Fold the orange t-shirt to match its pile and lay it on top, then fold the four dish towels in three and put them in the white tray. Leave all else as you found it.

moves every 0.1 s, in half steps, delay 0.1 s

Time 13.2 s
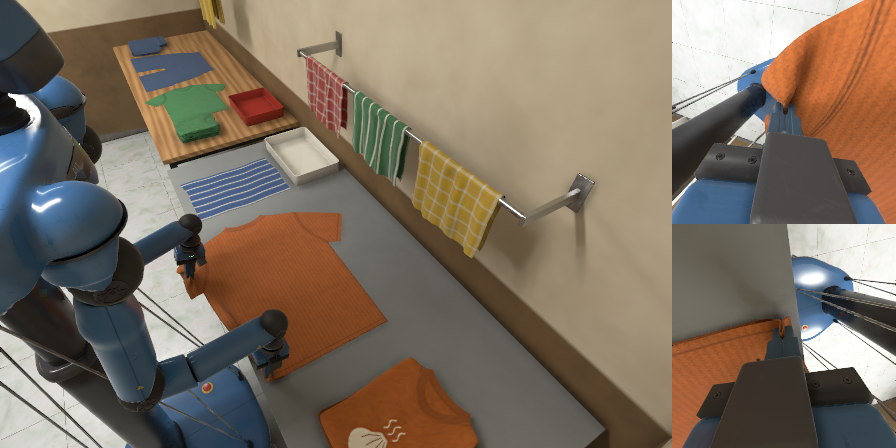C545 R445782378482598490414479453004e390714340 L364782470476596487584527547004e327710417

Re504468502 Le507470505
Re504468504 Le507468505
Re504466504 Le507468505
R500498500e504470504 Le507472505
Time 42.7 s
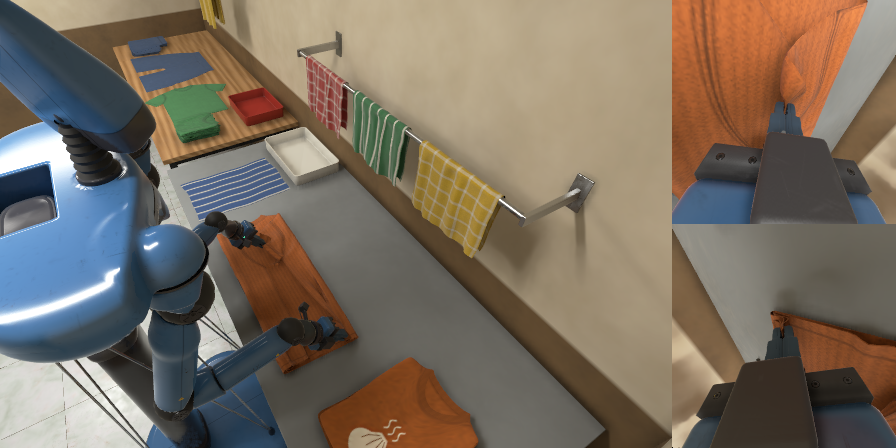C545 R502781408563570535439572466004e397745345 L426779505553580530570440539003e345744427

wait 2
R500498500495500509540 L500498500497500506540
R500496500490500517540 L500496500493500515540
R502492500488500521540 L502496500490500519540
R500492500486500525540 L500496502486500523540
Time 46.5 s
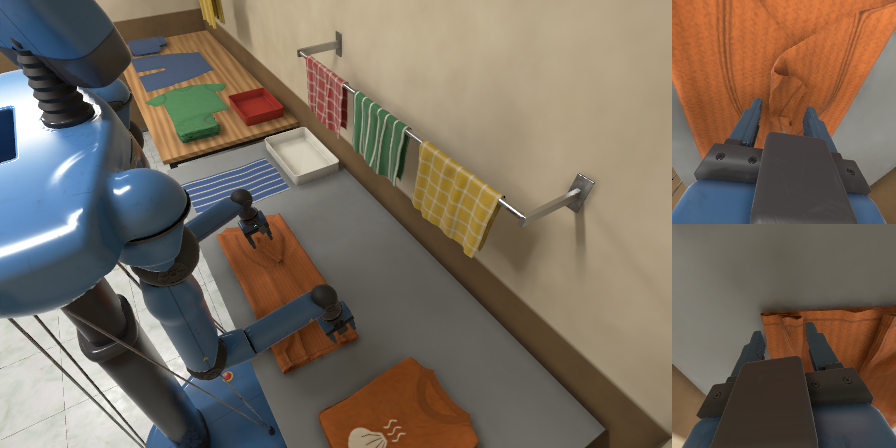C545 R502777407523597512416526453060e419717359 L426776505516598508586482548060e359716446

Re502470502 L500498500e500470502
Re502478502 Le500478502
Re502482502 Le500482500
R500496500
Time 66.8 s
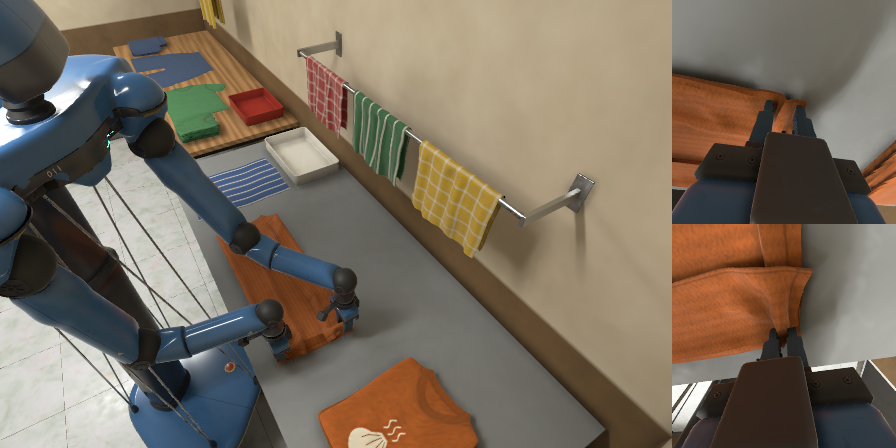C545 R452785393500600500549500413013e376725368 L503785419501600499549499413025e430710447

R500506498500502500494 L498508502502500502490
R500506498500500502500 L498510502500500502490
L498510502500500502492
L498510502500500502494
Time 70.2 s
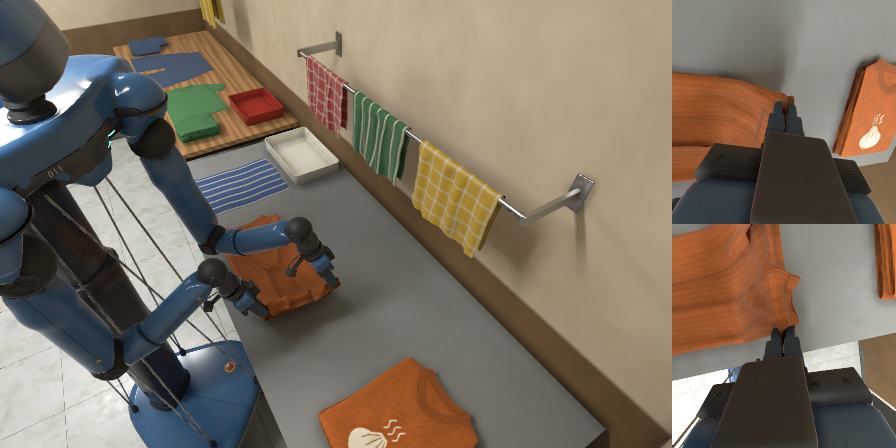C545 R444748408542590509546487412007e358728364 L494749434538592491543474414006e400725461

B488513500
B483518500
B480522500
B476525500
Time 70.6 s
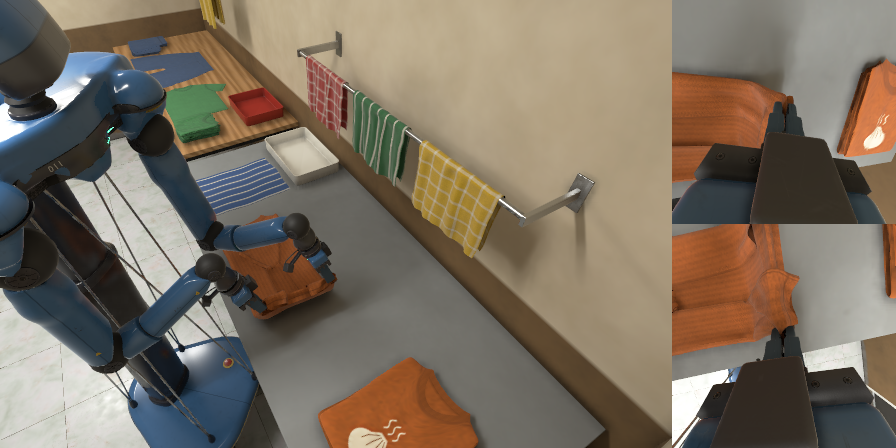C545 R440749416542590509546487412007e353728372 L490749442538592491543474414006e395725470

B473528500
B471531500
B470533500
B468535500
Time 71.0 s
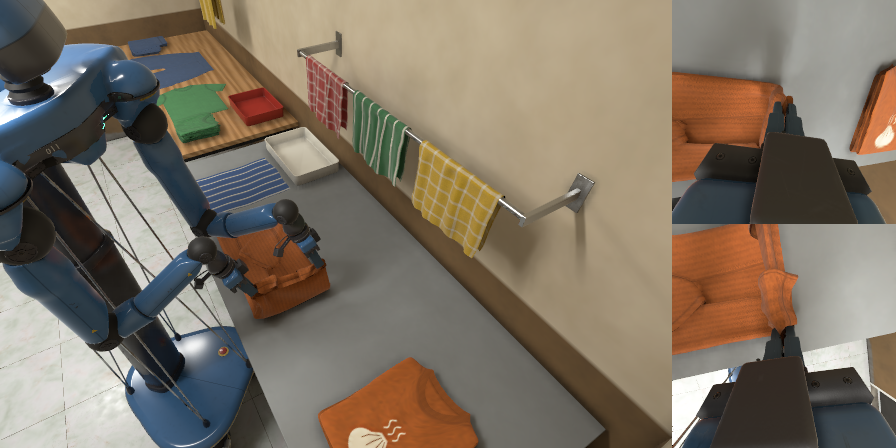C545 R430748431542590509546487412007e343728389 L480749457538592491543474414006e386725486

B466537500
B465538499
B465537499
B466537500
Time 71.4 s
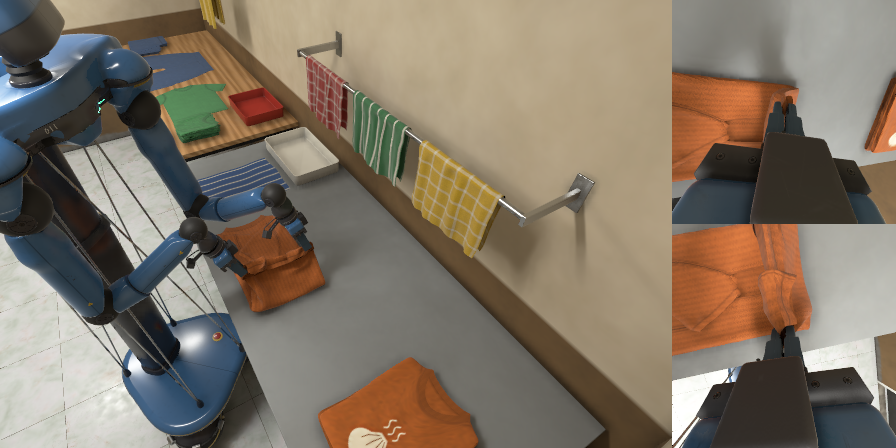C545 R419748451542590509546487412007e332728408 L469749477538592491543474414006e374725506

B467536500
B468534500
B470532500
B472530500
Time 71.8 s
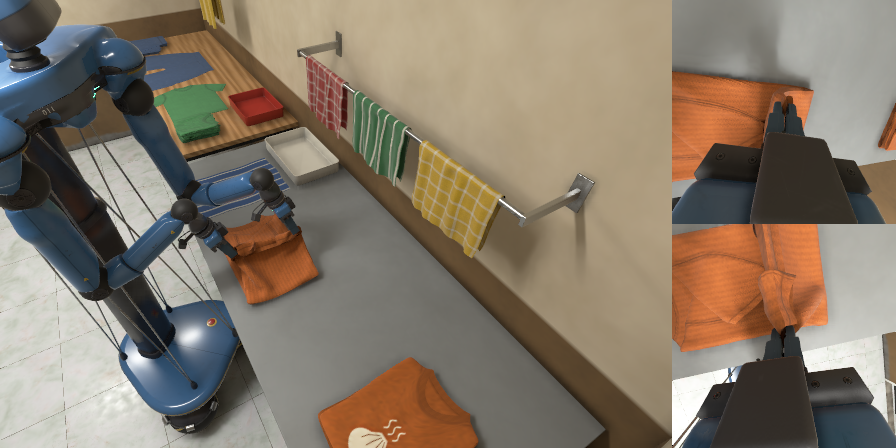C545 R408748470542590509546487412007e321728427 L458749496538592491543474414006e364725524

B475527500
B478524500
B482520500
B485516500
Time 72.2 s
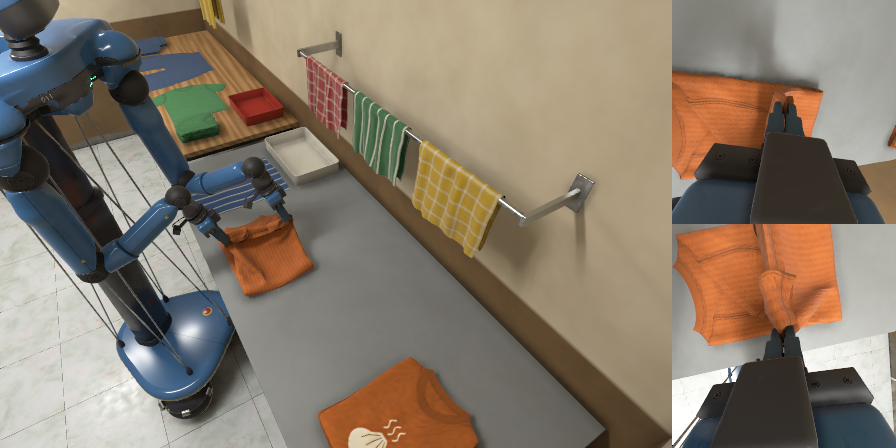C545 R400748484542590508546487412007e314728440 L450749510538592491543474414006e357725537

B490511500
B494506500
hold
hold
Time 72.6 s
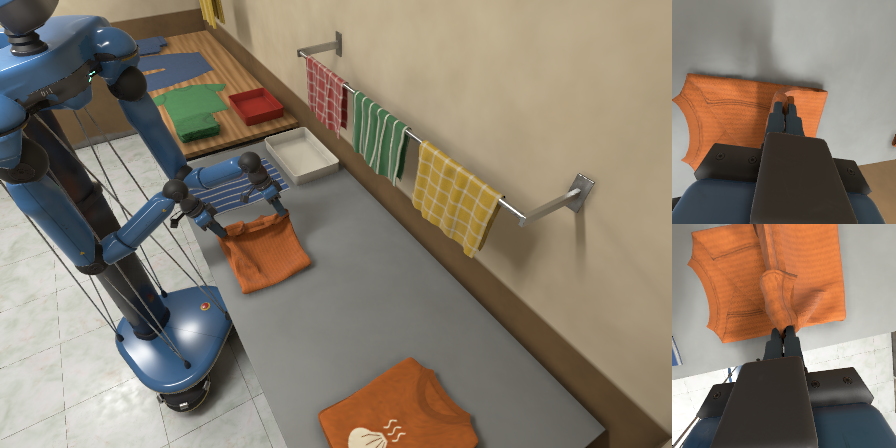C545 R397748489542590508546487412007e312728444 L448749515538592491543474414006e354725541

hold
hold
hold
hold
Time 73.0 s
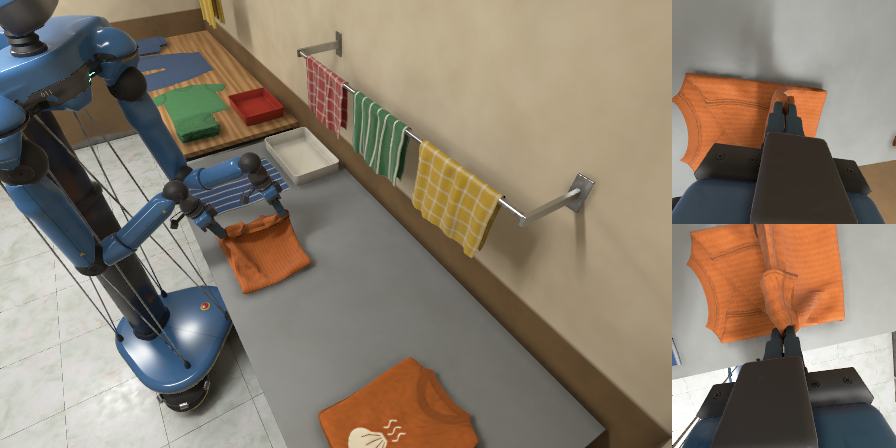C545 R398749488542590509546487412007e312728443 L448749514538592491543474414006e354725541

hold
hold
hold
hold
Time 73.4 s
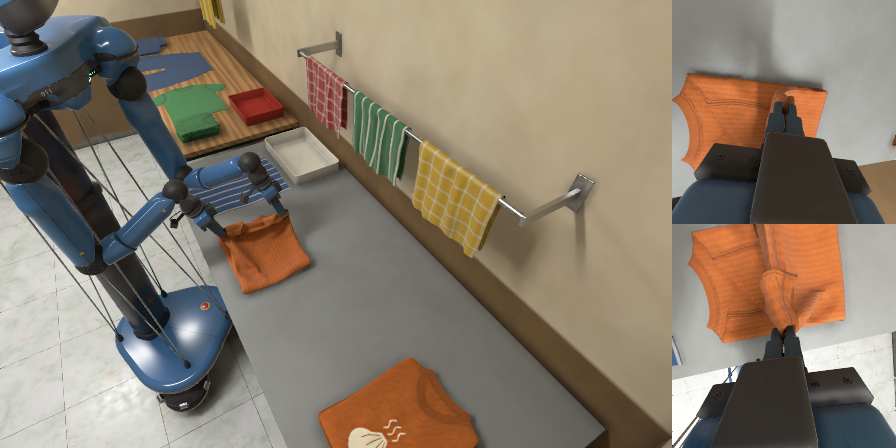C545 R398748489542590509546487412007e312728444 L448749515538592491543474414006e354725541

hold
hold
hold
hold
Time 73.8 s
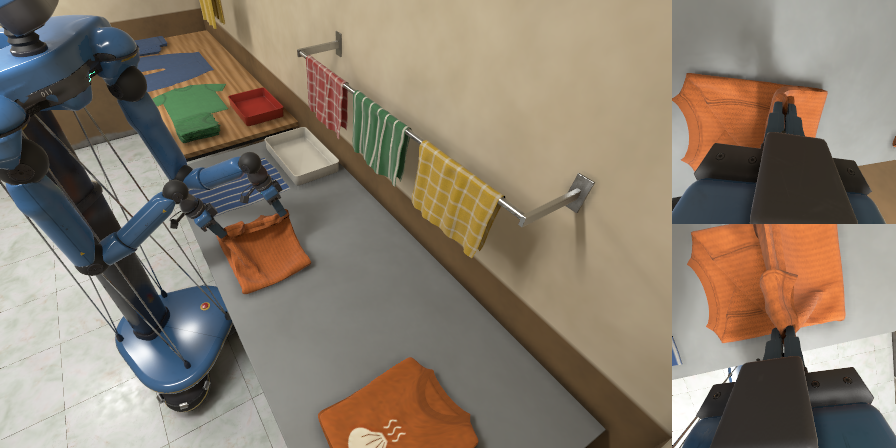C545 R398748489542590509546487412007e312728444 L448749515538592491543474414006e354725541

hold
hold
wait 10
R493510513498500504500 L493510515500500504500
R486522527499500508500 L485520530501500508500
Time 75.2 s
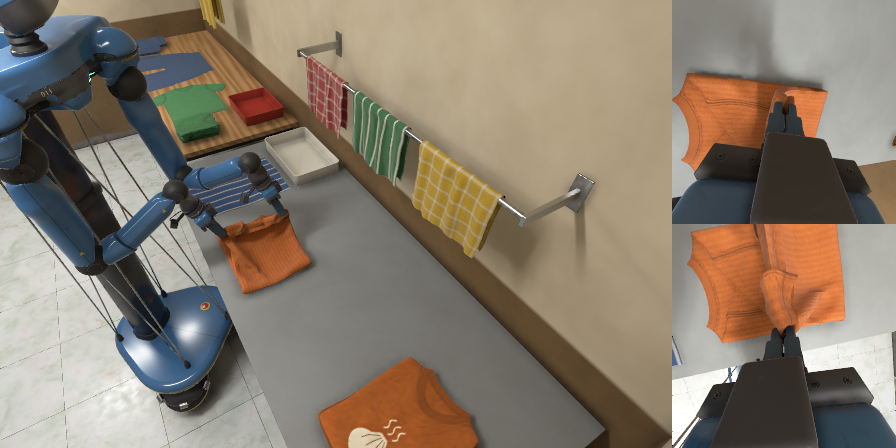C545 R398749489542590508546487412007e312727444 L448749515538592491543474414006e354725541

R483528536497500512500 L482528540503500512500
R480532540497500514500 L480532544503500514500
R480538540497500514500 L478536546503500514500
R480542540496500516500 L478540546503500516500
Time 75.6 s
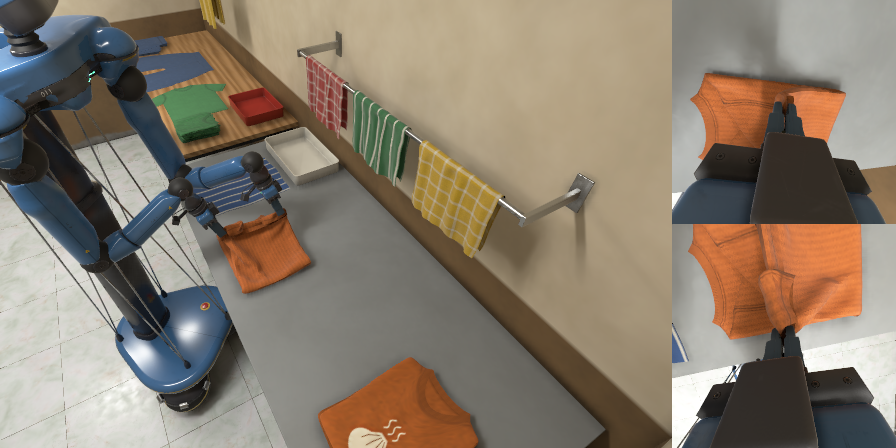C545 R394756497533594507547490412007e316727447 L444756524529595493545480413006e352726543

R479544538496500518500 L480544542503498516500
R481544536498500518500 L482544540503498516500
R485544534498500516500 L483544538503500514500
R485544530497500514500 L485544534503500514500
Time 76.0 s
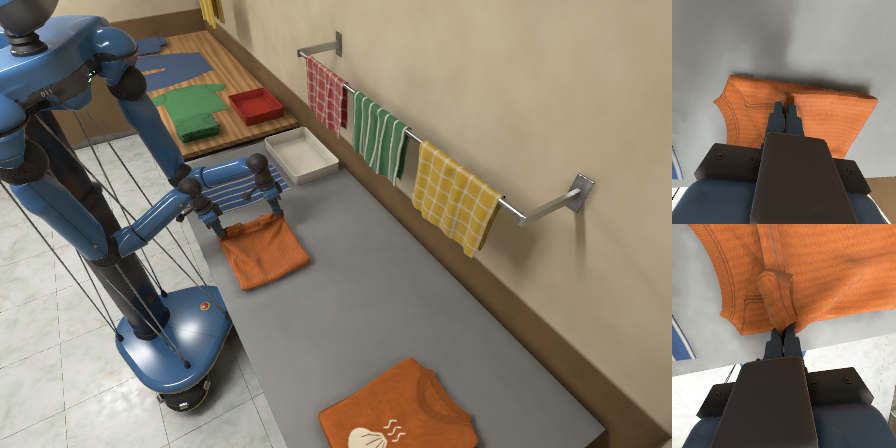C545 R390766506520598504548493412007e320726452 L439766533517598495548488413006e352726545

R486542525499500512500 L485544528503500514500
R490538521499500512500 L488538523505500512500
R491534515497500512500 L492534519505500508500
R493528511499498510500 L493528515503500506500
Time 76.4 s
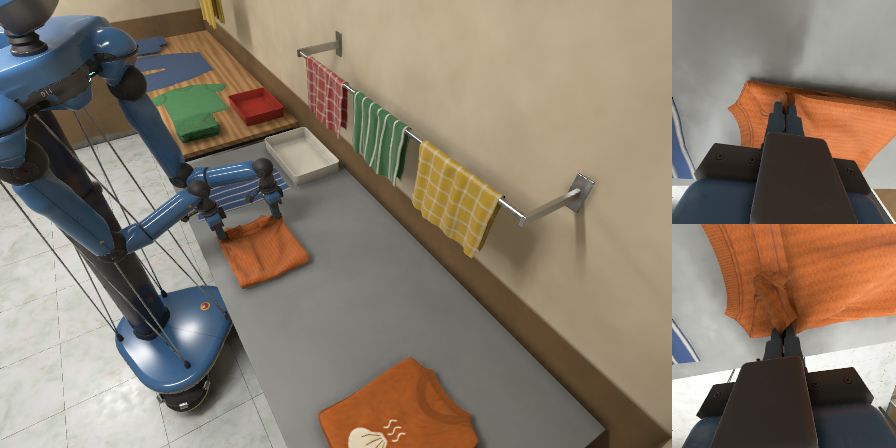C545 R387775511510599501548496412007e324725456 L436775539508600498549494413006e352726546

R497514506 L495516509501500506500
R498504502
hold
hold
